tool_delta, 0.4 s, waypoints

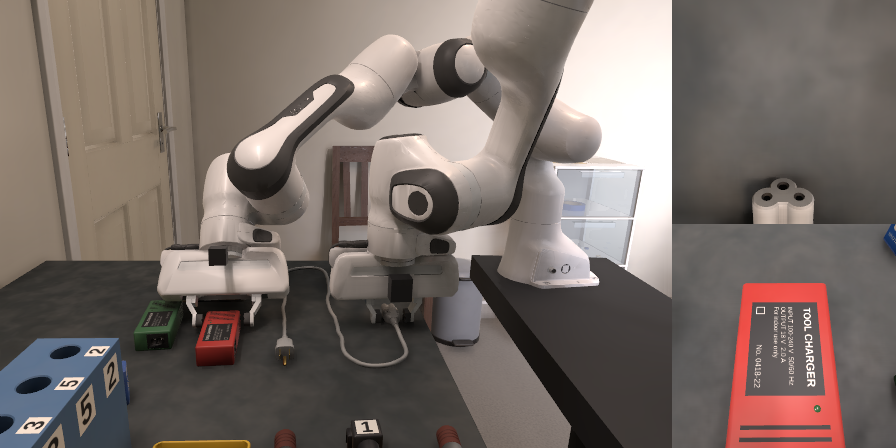R -167 334 671, 7 75 -66, -99 0 -11, 62. L 96 340 707, 0 100 1, 99 0 11, 39. Camera 354, 0 26 97, 100 -2 0

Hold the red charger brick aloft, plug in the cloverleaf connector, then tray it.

R499501498500517500500 L500500500500499499500
